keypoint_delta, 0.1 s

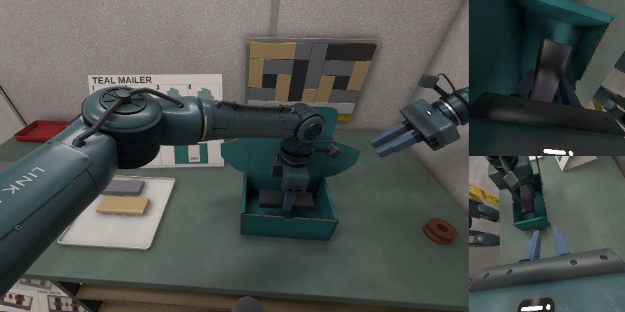R 339 313 416, -70 71 7, 9 -1 100, 25. L 129 427 366, 0 100 0, -8 0 -100, 49. Base. Camera 1383, 0 63 77, 100 0 0

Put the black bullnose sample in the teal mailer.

R500500500 L500531500500500510499500491 B500500500
